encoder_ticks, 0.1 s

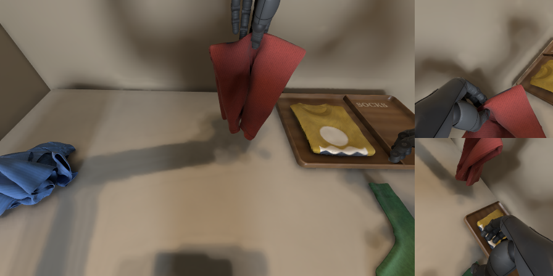R joints 124 104 -79 128 105 -79 3, 358 -356 943, 1 0 -100, 91 42 0, 55, tips 15 12 124, 21 82 125, 4 82 125, -12 82 122, -28 84 109. L joints 140 10 -91 88 79 -72 65, 550 -70 1081, 25 -9 -96, -91 32 -26, 0, tips 15 -44 122, 21 -59 125, 4 -58 125, -13 -52 122, -28 -54 110. Torso joints 139. Base. Head 0 36. Camera 199 25 1210, 65 -2 -76, 0 -100 2
3454,3227,1149,3506,3244,1151,2082,55,15,12,124,21,82,125,4,82,125,-12,82,122,-28,84,109,3641,2163,1009,3052,2951,1234,2788,0,15,-44,122,21,-59,125,4,-58,125,-13,-52,122,-28,-54,110,139,0,0,2048,2047,2453

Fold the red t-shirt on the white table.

3454,3227,1149,3506,3244,1152,2082,55,15,12,124,21,81,125,4,81,125,-12,82,122,-28,84,109,3649,2125,998,3028,2931,1213,2834,0,18,-62,114,20,-44,120,4,-51,122,-13,-52,122,-28,-55,110,139,0,0,2048,2046,2453
